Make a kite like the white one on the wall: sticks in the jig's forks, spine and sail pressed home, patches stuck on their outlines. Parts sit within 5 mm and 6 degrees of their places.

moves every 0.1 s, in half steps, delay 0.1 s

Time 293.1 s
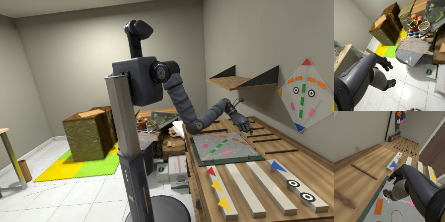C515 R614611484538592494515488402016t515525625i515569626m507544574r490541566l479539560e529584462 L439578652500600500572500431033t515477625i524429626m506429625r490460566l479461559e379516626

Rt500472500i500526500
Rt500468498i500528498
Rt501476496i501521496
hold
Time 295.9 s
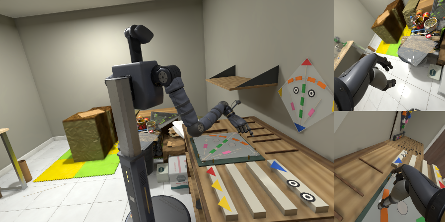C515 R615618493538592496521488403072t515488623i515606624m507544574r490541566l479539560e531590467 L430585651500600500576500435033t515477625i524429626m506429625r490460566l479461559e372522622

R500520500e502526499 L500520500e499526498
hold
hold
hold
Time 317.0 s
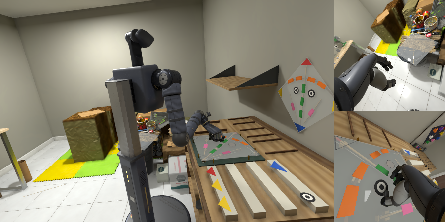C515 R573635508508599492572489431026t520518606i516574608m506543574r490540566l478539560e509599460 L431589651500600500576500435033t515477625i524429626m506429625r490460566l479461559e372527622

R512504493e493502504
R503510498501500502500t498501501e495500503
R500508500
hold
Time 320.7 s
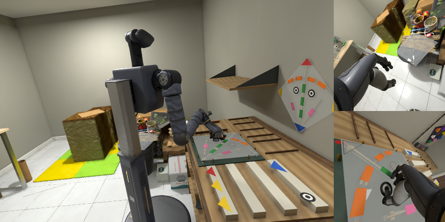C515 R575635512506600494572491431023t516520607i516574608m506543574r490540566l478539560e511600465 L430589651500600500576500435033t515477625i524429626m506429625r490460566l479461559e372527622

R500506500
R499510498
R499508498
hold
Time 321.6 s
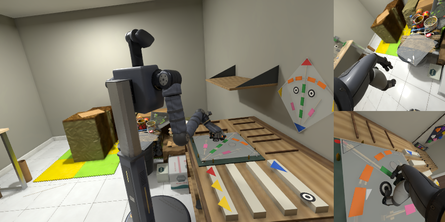C515 R574635510506600494572491431023t516520607i516574608m506543574r490540566l478539560e509600463 L431589651500600500576500435033t515477625i524429626m506429625r490460566l479461559e372527622

R497510495
R500508500
hold
R502498499
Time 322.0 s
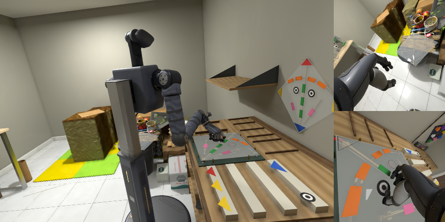C515 R573636509506600494572491431023t516521606i516574608m506543574r490540566l478539560e508600462 L430589651500600500576500435033t515477625i524429626m506429625r490460566l479461559e372527622

R506492494
R519492482
R529496474
R521506481
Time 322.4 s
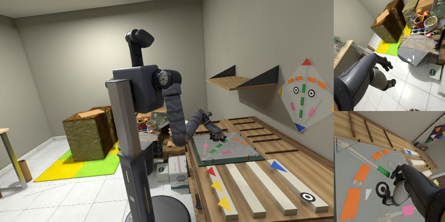C515 R575635508506600494572491431023t516520607i516574608m506543574r490540566l478539560e509599461 L430589651500600500576500435033t515477625i524429626m506429625r490460566l479461559e372527622

R508512493
hold
hold
R502498499e507498496
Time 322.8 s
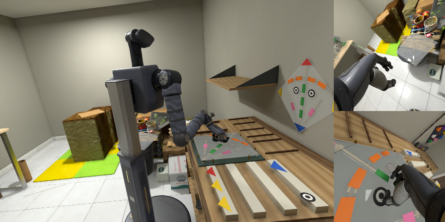C515 R578636505506600494572491431023t516521606i516574608m506543574r490540566l478539560e510599460 L430589651500600500576500435033t515477625i524429626m506429625r490460566l479461559e372527622

R504492502
R511492507
R516498511
R511506507
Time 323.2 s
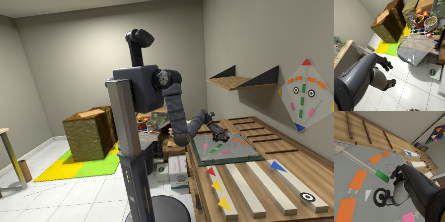C515 R579635506506600494572491431023t516520607i516574608m506543574r490540566l478539560e511599460 L431589651500600500576500435033t515477625i524429626m506429625r490460566l479461559e372527622

R504510502
R500508500
R500504500
R503498501
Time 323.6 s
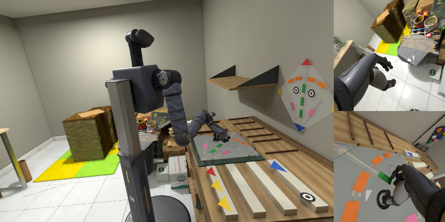C515 R580636507506600494572491431023t516521606i516574608m506543574r490540566l478539560e512599461 L430589651500600500576500435033t515477625i524429626m506429625r490460566l479461559e372527622

R504492502
R506492510
R508496518
R505506513
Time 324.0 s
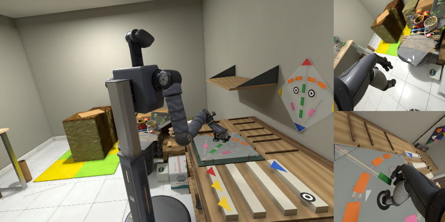C515 R581635508506600494572491431023t516520607i516574608m506543574r490540566l478539560e513599462 L431589651500600500576500435033t515477625i524429626m506429625r490460566l479461559e372527622

R503512505
hold
hold
R501504497
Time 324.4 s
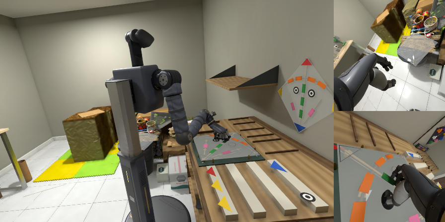C515 R582636510506600494572491431023t516521606i516574608m506543574r490540566l478539560e514599464 L430589651500600500576500435033t515477625i524429626m506429625r490460566l479461559e372527622

hold
R501500497t501504500i500496500
R501480497t501503499i501497499l501500499
R499458494t501510498i501491497m500500497r500500498l501500498e497502506
R490450471500506500500t502517494i503485493r500500497l501500497e478502499
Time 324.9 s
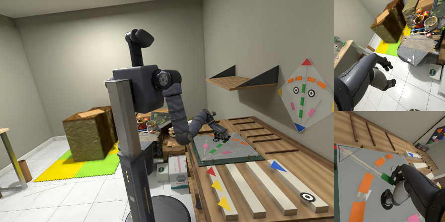C515 R582634509506600494572491431019t517523606i517571607m506543574r490540566l478539560e514599464 L430589651500600500576500435033t515477625i524429626m506429625r490460566l479461559e372527622

R478456439500512500500t500500501i500499501m500500501r500500501l500500501
R469474412500516500500t500499501i500499502m500500501r500500501l500500501
R467490396500518500500t499491503i498508504m500500502r500500502l500500502
R467498392500518500500e447478429
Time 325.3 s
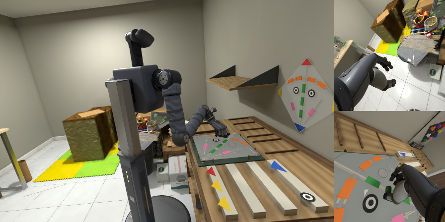C515 R578626498506600494567492426009t517530605i518564606m506543573r490540565l479539559e508599459 L430589651500600500576500435033t515477625i524429626m506429625r490460566l479461559e372527622

R468500391500518500500t500497501e453468421
R468500391500520500500e450464427
R470498390501520502500e444464440
R471498392501520502500e440464449
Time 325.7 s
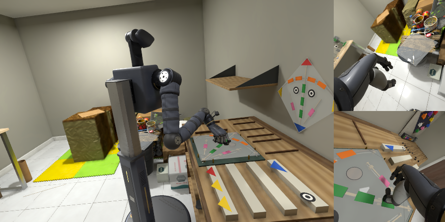C515 R570625472505600494554492416015t517526606i517569607m506543574r490540566l479539560e493591441 L431589651500600500576500435033t515477625i524429626m506429625r490460566l479461559e372527622

R473498391500518500500e451452441
R472500389500518500500e463436425
R470498390500520500500e460436436
R467498392500520500500e448444459
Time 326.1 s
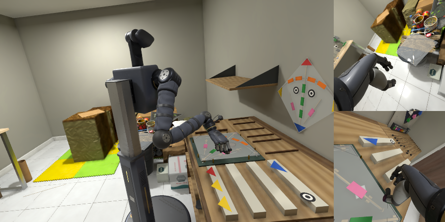C515 R564625448503600494542493410015t517526606i517569607m506543574r490540566l479539560e483579427 L430589651500600500576500435033t515477625i524429626m506429625r490460566l479461559e372527622

R461498395500520500500e439450475
R455498396500518500500e437450484
R455498396500518500500e436460498
R457498395500518500500e443468506
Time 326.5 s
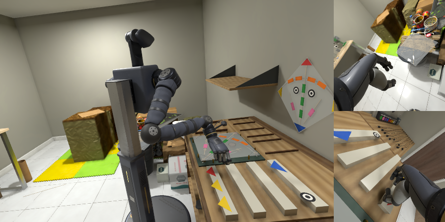C515 R556625429502600494531494405015t517526606i517569607m506543574r490540566l479539560e473571423 L430589651500600500576500435033t515477625i524429626m506429625r490460566l479461559e372527622

R457500395501518502500e453466502
R459500394500520500500e465464495
R460498393500520500500e473470497
R462498392500518500500e477492511
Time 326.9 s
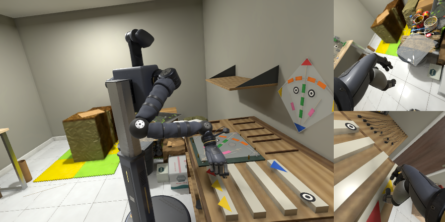C515 R547624406501600495517495402015t517526606i517569607m506543574r490540566l479539560e463563423 L430589651500600500576500435033t515477625i524429626m506429625r490460566l479461559e372527622

R464500396500518500500e485502514
R467514408500516500500e495512512
R474528425500514500500
R486542457
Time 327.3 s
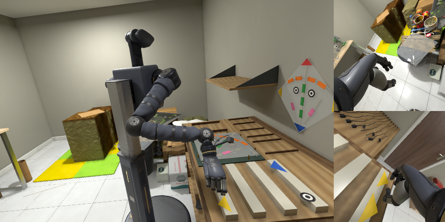C515 R539625384501600496504496400015t517526606i517569607m506543574r490540566l479539560e459562425 L430589651500600500576500435033t515477625i524429626m506429625r490460566l479461559e372527622

R496546486
R500540500498500501500
R501530502
R501516502
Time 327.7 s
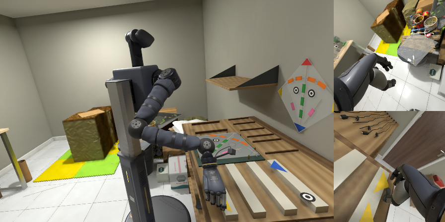C515 R537635379500600496501496400015t517526606i517569607m506543574r490540566l479539560e461567427 L431589651500600500576500435033t515477625i524429626m506429625r490460566l479461559e372527622

hold
hold
hold
Rt501505500i501495500
hold
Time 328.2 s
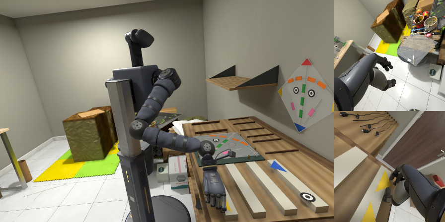C515 R537636379500600496501496400015t517526606i517569607m506543574r490540566l479539560e462567427 L430589651500600500576500435033t515477625i524429626m506429625r490460566l479461559e372527622

Ri501495500
Rt500502500i500497500
Rt500498500i499500500
Rt500499499i500498499m500500499r500500499l500500499
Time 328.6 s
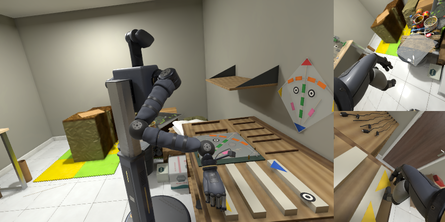C515 R537636379500600496501496400009t517529606i518563608m506543574r490540566l479539560e461567427 L430589651500600500576500435033t515477625i524429626m506429625r490460566l479461559e372527622

Rm500500497r500500497l500500497
Rt500502499i500497499
Rm500500497r500500497
Rm500500497r500501498l500501498
Ri500498500r500501498
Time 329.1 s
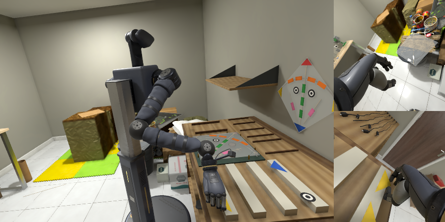C515 R537636379500600496501496400007t517530605i518561607m507543570r490540563l479539557e462567427 L430589651500600500576500435033t515477625i524429626m506429625r490460566l479461559e372527622

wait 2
Rt500501500
R501500502t501501500
Ri500498500
R500498500
R500496500t500501500i500499500
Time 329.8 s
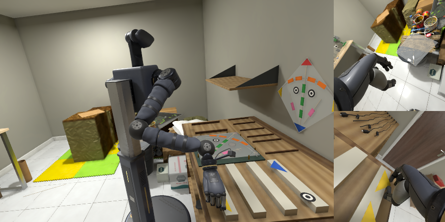C515 R537636379500600495501495400005t518531605i518560607m507543569r491541561l478540555e461567427 L430589651500600500576500435033t515477625i524429626m506429625r490460566l479461559e372527622

R500494500
R501492502i500501500
R500486500m500500501
R500482500r499500501l501499501
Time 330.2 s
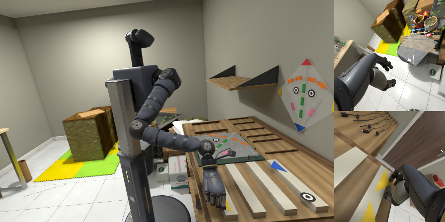C515 R537635379500600496501496400004t518532606i518560608m507543569r491541561l478540555e461567427 L431589651500600500576500435033t515477625i524429626m506429625r490460566l479461559e372527622

R500474500t500500499m500500502
R500468500t500500499i500501499r500500502l500499502
R504456502499496498500m500500502
R504452514500488500500r500500502
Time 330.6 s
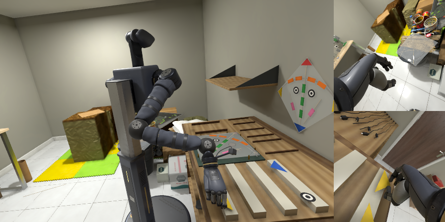C515 R538631378500600495501495400005t518532606i518561608m507543570r490541563l479539557e461566427 L431588651500600500576500435033t515477625i524429626m506429625r490460566l479461559e372527622

R520468526500468500500m500500502e483464487
R539488539502440499500l501500501e480452482
R555502554502418499500e486454480
R560504562500410500500e490470487
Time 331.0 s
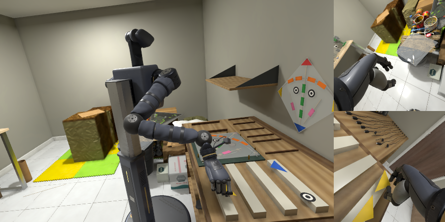C515 R545626387502600496540495408005t518532606i518561607m507543572r490540564l479539558e457556423 L431589651500600500576500435033t515477625i524429626m506429625r490460566l479461559e372527622

R562502566500410500500e500488493
R563504567500410500500e511498491
R568504569500410500500e526500480
R574506570502410499500e543500470
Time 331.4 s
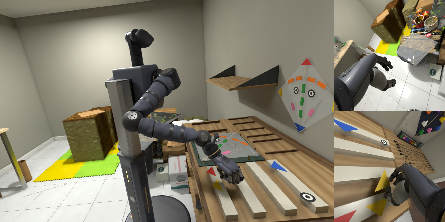C515 R557626399503600497584495445005t518532606i518561607m507543573r490541564l479539558e458554421 L430589651500600500576500435033t515477625i524429626m506429625r490460566l479461559e372527622

R578504573502412499500e558498461
R579504574502418499500e576494455
R578504577500426500500e584504462
R577504580500432500500e587526479
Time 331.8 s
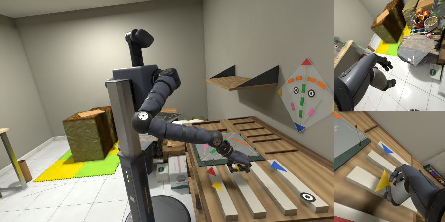C515 R575627417504600500599496510005t518532606i518561607m507543573r490541564l479539558e474554412 L430589651500600500576500435033t515477625i524429626m506429625r490460566l479461559e372527622

R577504580500438500500e585550499
R578502577502446499500e585568518
R578502577502454499500e589562522
R578502577500462500500e596538513
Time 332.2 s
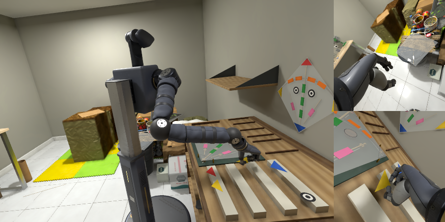C515 R590628432504600502589495546005t518532606i518561607m507543573r490541564l479539558e488563412 L430589651500600500576500435033t515477625i524429626m506429625r490460566l479461559e372527622

R578502577500468500500
R576502578500474500500
R574504575499478498500
R570506572499482498500
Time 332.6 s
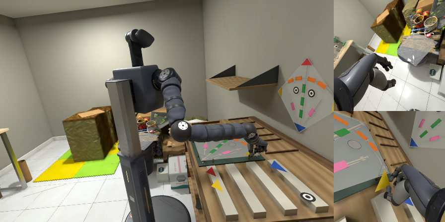C515 R606628448503600503576496565005t518532606i518561607m507543573r490541564l479539558e509569415 L431589651500600500576500435033t515477625i524429626m506429625r490460566l479461559e372527622

R554516556500488500500
R531530533500494500500
R511532514
hold
